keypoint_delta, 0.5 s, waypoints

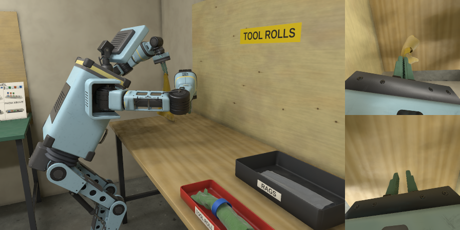R 73 358 1528, 3 99 10, 88 -8 47, 20. L -49 160 1852, 27 95 -17, -96 26 -3, 2. Base. Camera 501, -1 24 97, 100 2 0

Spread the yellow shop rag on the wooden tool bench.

R500500500 L485437497522491486512492492 B500500500
